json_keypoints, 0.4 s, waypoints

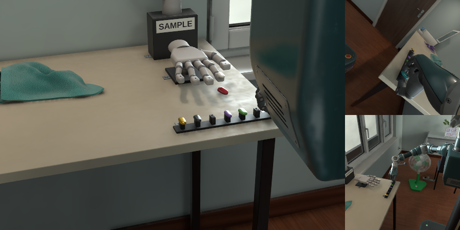R 521 -83 11, -2 24 -97, -26 94 24, 15, tips 18 26 107, 18 68 108, 6 43 74, -10 40 66, -21 39 59. Base. Camera -444 301 534, 88 -15 -46, -17 -98 -2
{"arm": {"points": [524.1, -112.1, 127.0, 526.1, -99.4, 6.4, 516.9, -67.0, 14.6], "thumb": [17.5, 25.9, 106.6], "index": [17.5, 68.0, 107.8], "middle": [6.4, 43.2, 74.1], "ring": [-9.7, 40.5, 66.1], "little": [-21.4, 38.8, 59.3]}, "base": [0.0, 0.0, 0.000]}

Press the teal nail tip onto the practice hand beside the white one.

{"arm": {"points": [513.8, -108.0, 147.1, 526.1, -93.5, 27.4, 518.3, -60.9, 35.5], "thumb": [17.3, 25.6, 106.5], "index": [17.3, 67.3, 107.9], "middle": [6.4, 43.2, 74.3], "ring": [-9.7, 40.5, 66.2], "little": [-21.2, 38.9, 58.8]}}
